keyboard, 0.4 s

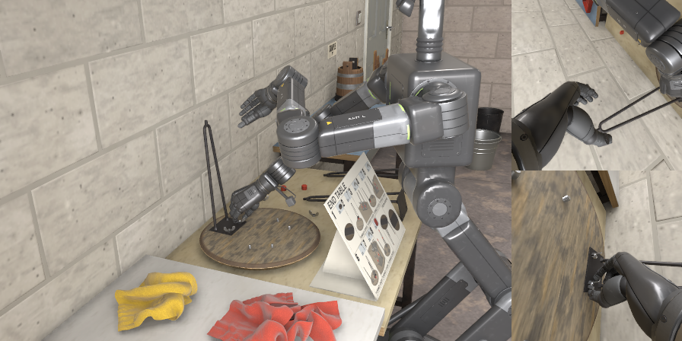R -82 775 1527, -30 84 45, -83 0 -56, 9, tips 14 29 124, 16 63 126, 6 43 74, -10 40 66, -21 39 59. L -52 445 1520, -82 57 2, -14 -16 -98, 81, tips 15 2 124, 21 -95 125, 4 -94 125, -12 -95 122, -28 -96 107. Base. Camera 818, -2 37 93, 100 4 0

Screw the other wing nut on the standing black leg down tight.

R> a2 r1 s1 k5 e14 l2 x2 thumb 0 1 0 L> x1
